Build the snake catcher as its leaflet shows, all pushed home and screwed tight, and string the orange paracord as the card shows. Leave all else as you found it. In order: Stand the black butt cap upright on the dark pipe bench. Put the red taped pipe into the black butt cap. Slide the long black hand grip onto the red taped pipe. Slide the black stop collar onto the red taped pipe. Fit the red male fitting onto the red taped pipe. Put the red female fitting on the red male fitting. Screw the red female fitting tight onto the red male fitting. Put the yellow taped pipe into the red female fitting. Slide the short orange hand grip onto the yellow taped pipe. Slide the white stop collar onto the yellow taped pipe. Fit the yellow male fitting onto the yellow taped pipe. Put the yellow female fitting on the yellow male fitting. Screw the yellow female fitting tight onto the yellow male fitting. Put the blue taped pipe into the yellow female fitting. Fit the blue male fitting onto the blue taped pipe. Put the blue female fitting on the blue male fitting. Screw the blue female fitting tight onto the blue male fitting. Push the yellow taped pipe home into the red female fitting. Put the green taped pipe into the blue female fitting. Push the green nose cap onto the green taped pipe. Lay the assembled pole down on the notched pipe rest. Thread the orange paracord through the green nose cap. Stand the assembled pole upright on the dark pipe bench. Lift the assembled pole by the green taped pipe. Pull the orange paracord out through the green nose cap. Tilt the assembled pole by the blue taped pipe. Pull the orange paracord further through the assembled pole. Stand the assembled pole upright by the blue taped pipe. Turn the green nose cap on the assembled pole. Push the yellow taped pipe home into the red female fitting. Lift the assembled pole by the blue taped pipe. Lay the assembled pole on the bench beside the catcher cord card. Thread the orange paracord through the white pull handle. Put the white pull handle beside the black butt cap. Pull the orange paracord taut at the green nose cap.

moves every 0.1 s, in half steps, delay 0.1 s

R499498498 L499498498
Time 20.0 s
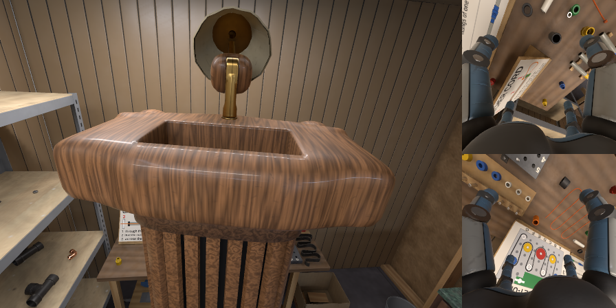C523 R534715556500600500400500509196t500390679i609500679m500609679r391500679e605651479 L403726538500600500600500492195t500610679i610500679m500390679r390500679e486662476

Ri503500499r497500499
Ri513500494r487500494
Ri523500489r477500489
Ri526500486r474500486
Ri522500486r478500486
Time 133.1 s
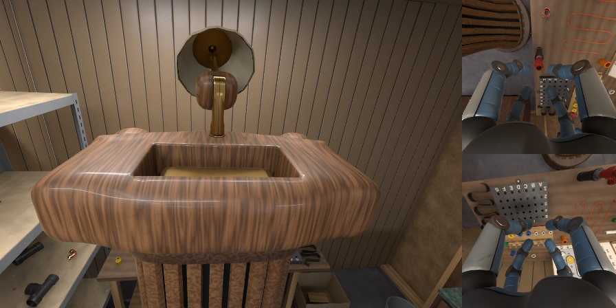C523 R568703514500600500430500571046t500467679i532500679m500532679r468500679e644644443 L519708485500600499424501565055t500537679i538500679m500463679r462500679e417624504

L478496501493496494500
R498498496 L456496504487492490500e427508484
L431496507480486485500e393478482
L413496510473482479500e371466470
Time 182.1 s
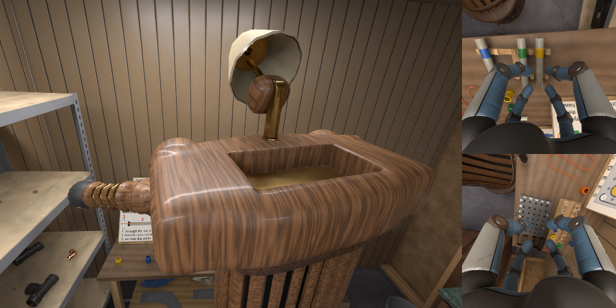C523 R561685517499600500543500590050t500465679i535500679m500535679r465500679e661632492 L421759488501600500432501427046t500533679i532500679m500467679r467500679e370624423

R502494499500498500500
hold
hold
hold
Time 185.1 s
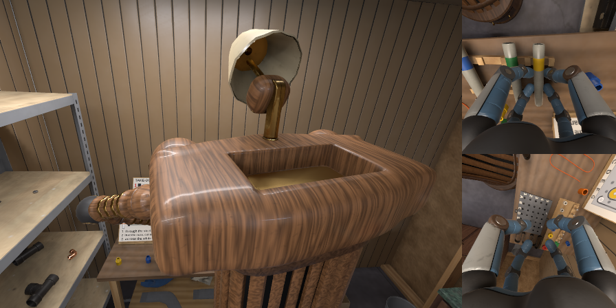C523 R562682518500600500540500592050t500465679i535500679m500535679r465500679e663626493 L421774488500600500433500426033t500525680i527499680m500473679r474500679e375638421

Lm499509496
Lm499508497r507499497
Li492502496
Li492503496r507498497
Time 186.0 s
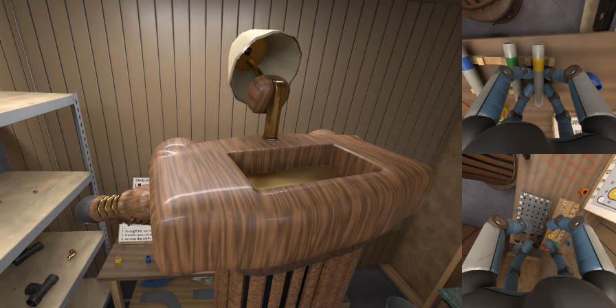C523 R562682518500600500540500592050t500465679i535500679m500535679r465500679e663626493 L421773488500600500433500426030t500524679i526499679m501474678r475500678e374637421

L507410497497500499500
L520400496490494493500i492504496m498507497r507497497
L538400496485488485500
L554410498477482477500e498468521
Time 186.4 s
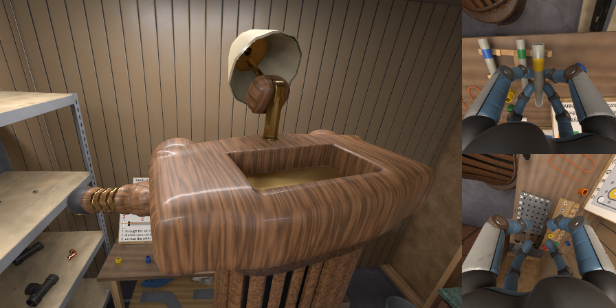C523 R562682518500600500540500592050t500465679i535500679m500535679r465500679e663626493 L423754487502600498434499425030t500524679i526499679m501474678r475500678e369625420

L566418497471476474500
L577424496465474472500
L583430494464472468500
L584432493463472466500e518528520
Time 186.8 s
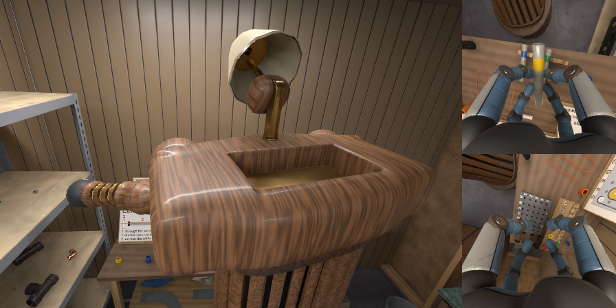C523 R562682518500600500540500592050t500465679i535500679m500535679r465500679e663626493 L440734486524594477449492414031t500524679i526499678m501474678r475500678e370622425

L582432492464472468500e517528519
L582432492464472468500i492505496m497507496r507497497e516532512
L584434491465472465500e518542505
L584434491465472465500e517544499
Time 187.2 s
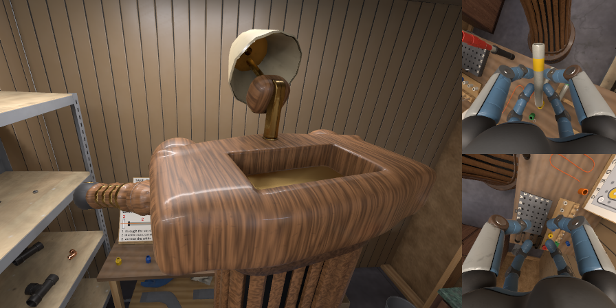C523 R562682518500600500540500592050t500465679i535500679m500535679r465500679e663626493 L456720484548580463464480409031t500525679i526499678m501474678r475500678e372626426

L583434489464470468500e517548494
L583436489464470468500e517552488
L585440490465470465500e519558483
L589450489465472465500e523566477
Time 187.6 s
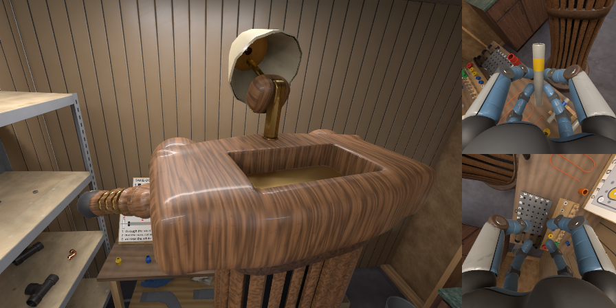C523 R562682518500600500540500592050t500465679i535500679m500535679r465500679e663626493 L475705482572555459478462410031t500525679i526500678m501474678r475500678e375634425

L591460488465472465500e529574472
L597476487466470467500e537584464
L601490486466470467500e543592459
L596502485467472471500
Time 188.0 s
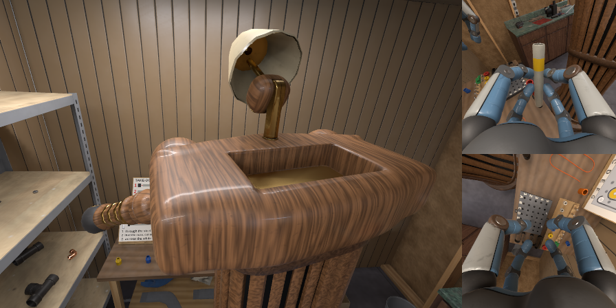C523 R562682518500600500540500592050t500465679i535500679m500535679r465500679e663626493 L496695480590526466485444419031t500525679i526500678m501474678r475500678e380649418

L586510488471476474500
L561520490480482480500m496507498
L534526493491490489500
L514518496496494495500
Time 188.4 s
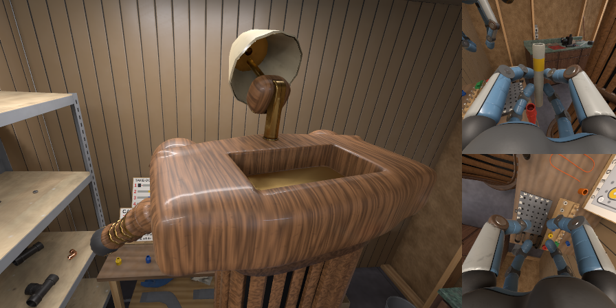C523 R562682518500600500540500592050t500465679i535500679m500535679r465500679e663626493 L514696478598502479486430429031t500525679i526500678m501474678r475500678e390666410

hold
hold
hold
hold
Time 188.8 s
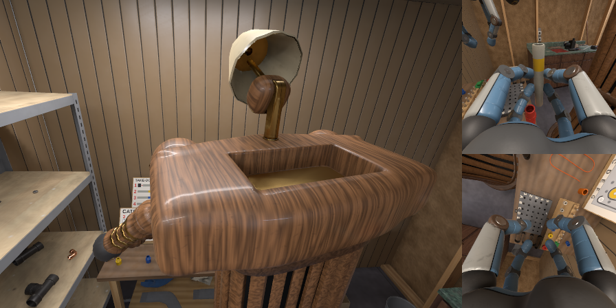C523 R562682518500600500540500592050t500465679i535500679m500535679r465500679e663626493 L516699478598500481487429431031t500525679i526500678m500474679r475500678e392669408

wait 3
L498500496
hold
Li492505497m496508496r508496496
hold
L500498500
